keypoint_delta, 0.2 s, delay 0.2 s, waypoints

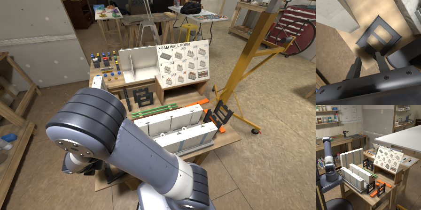R -293 678 210, 0 97 23, 100 1 -1, 40. Base. Head -20 47. Camera 821, 0 73 68, 100 0 0

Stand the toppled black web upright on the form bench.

R490533476542489551532489503 B500500500
